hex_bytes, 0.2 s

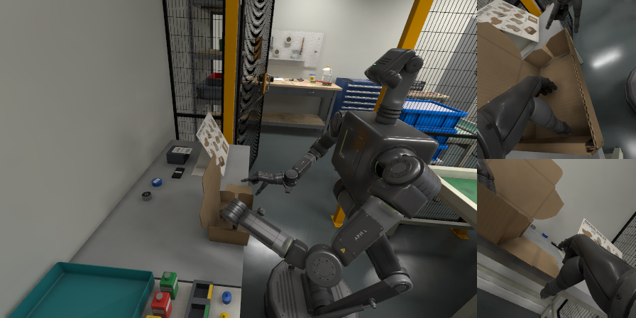R 100 696 923, -70 71 2, -71 -70 3, 72, tips 15 -12 123, 15 105 124, 7 44 74, -10 40 66, -21 39 60. L 11 707 647, -2 100 1, 16 1 -99, 88, tips 15 4 125, 21 -98 125, 3 -99 125, -12 -99 121, -28 -98 105. Base. Camera 1523, 3 49 87, 100 -5 0

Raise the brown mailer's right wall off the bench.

7E18A68DE7F87FB7FD41280080080080080080080080080080080080080080080080080080080080080010280080D7FC7FE81C80281384B802800800800800800800800800800
